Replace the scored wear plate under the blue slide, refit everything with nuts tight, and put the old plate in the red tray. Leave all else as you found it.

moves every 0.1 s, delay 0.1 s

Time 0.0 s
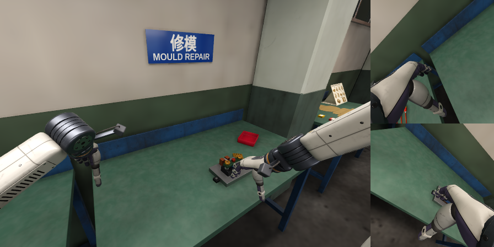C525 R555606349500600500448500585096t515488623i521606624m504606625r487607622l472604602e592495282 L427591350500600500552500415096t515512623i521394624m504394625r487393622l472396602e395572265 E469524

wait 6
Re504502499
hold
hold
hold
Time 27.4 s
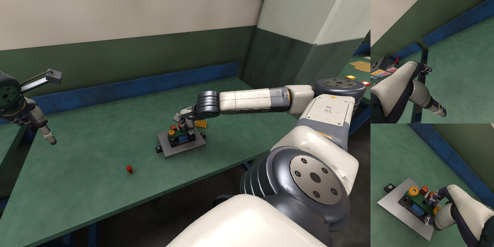C544 R504621368501600501451500587030t515524624i524566625m506571626r490540566l478539559e597559333 L399583329500600500572500430096t515512623i521394624m504394625r487393622l472396602e389564239 E454543

R506501525i500504500m500501500
R513500520i500502500m500503501
R520499516m500502501
R525500511t490507499
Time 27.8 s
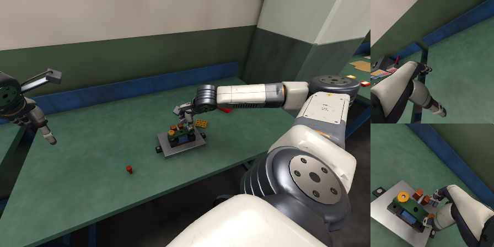C544 R504621376500600500451500587036t524518625i524569625m506569625r490540566l478539559e596558334 L399583329500600500572500430096t515512623i521394624m504394625r487393622l472396602e388564239 E454543

R527501506t489509499
R521501496t488516498e515509481
R512501484t496507499
R501499477t499500500
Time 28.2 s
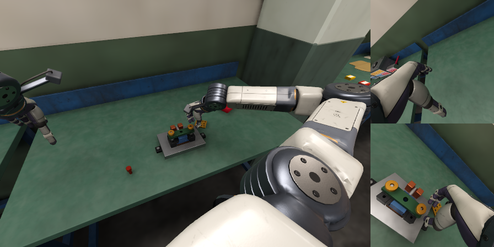C544 R513622377500600500451500587031t516524624i524570625m506570625r490540566l478539559e602560326 L399583329500600500572500430096t515512623i521394624m504394625r487393622l472396602e388564238 E454543

R494499475
R487500479
R479501481i501491499
R476501487i501484499
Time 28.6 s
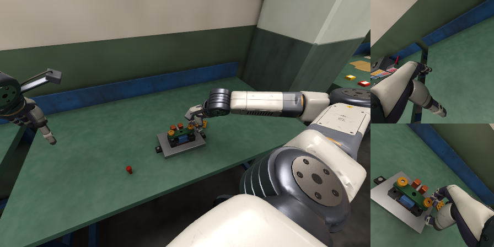C544 R512621369500600501452499588037t514525624i523583626m506570625r490540566l478539559e604561324 L399583329500600500572500430096t515512623i521394624m504394625r487393622l472396602e388564238 E454543

R475501491i500484498m501494499
R481501502m501488498
R488500515i500501500m501490497
R497501523m500498499
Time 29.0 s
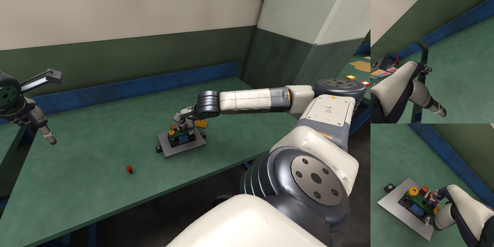C544 R504621368501600501451500587029t514524624i524566625m506571626r490540566l478539559e598559333 L399583329500600500572500430096t515512623i521394624m504394625r487393622l472396602e389564239 E454543

R505501525i500504501m500501500
R514500521m500503501
R520499517
R525500511t490507499
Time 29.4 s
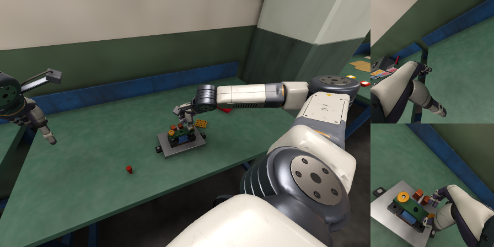C544 R504621376500600499451501587036t523518625i524569625m506569625r490540566l478539559e596558334 L399583329500600500572500430096t515512623i521394624m504394625r487393622l472396602e388564239 E454543

R527501506t489509499
R522501497t488516499
R512500485t496507499e512507484
R499499479t498501500e506506492
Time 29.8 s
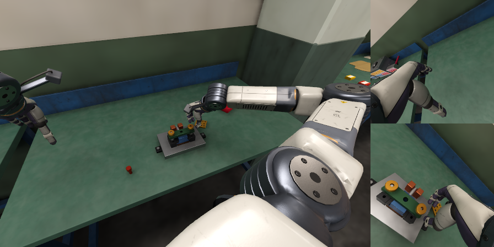C544 R513621377500600500451500587031t516524624i524569625m507570625r490540566l478539559e602560326 L399583329500600500572500430096t515512623i521394624m504394625r487393622l472396602e388564238 E454543

R488499481t501497500
R484501492
R484501501i500494499
R491501505i500493499
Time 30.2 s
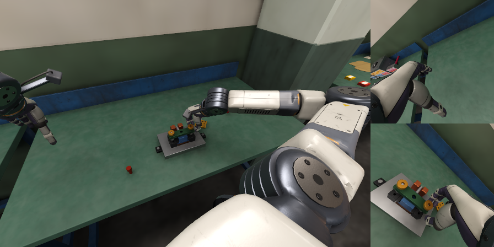C544 R511621371500600501451500587033t514524624i524575626m507570625r490540566l478539559e602561326 L399583329500600500572500430096t515512623i521394624m504394625r487393622l472396602e388565238 E454543

hold
R500500500i499500500
R500500500i500501500
hold
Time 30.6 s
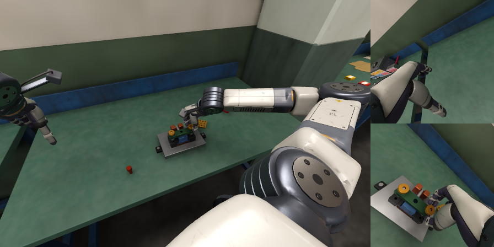C544 R508621372500600500451500587031t515524624i524569625m507570625r490540566l478539559e600560329 L399583329500600500572500430096t515512623i521394624m504394625r487393622l472396602e388565239 E454543

R499500503
R500499510
R503499515500499500500
R511499514
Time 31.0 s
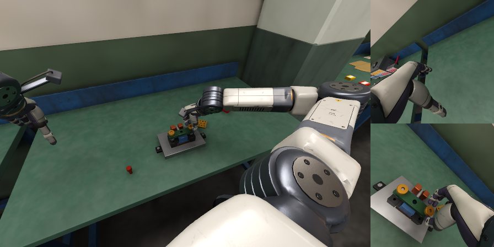C544 R508621374500600500451500587033t515522624i524570625m507570625r490540566l478539559e600560330 L399583329500600500572500430096t515512623i521394624m504394625r487393622l472396602e388565239 E454543

R517500507t499505500
R515500493t500505500
R508500482t500502500
R499499476
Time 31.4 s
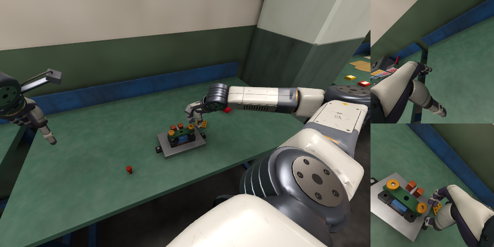C544 R513621376500600500450500587031t515524624i524570625m507570625r490540566l478539559e603561325 L399583329500600500572500430096t515512623i521394624m504394625r487393622l472396602e388564238 E454543

R491500477t500499500
R482500480
R477501483499499500500i501488499
R475501489i500484498
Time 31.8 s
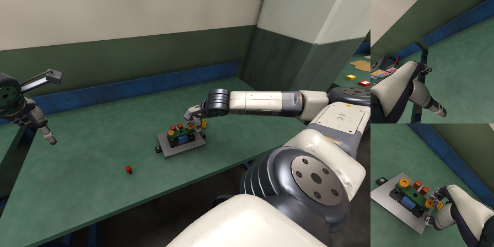C544 R511621369500600501451499587038t515524624i524582626m506573626r490540566l478539559e603561324 L399584329500600500572500430096t515512623i521394624m504394625r487393622l472396602e388564238 E454543

R478501497i499488498m501489498
R484500510i499498500m500488498
R492500520i500503501m500496499
R501501524m500501500
